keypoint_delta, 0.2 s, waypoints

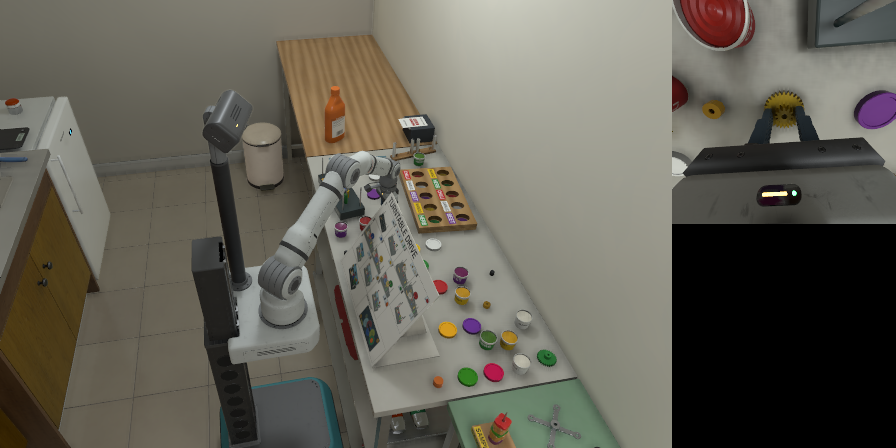R 225 1436 1662, 1 100 1, -37 -1 93, 33. Base. Camera 1462, 1 67 74, 100 -1 0

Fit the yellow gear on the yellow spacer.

R498500500498499515510500485 B500500500
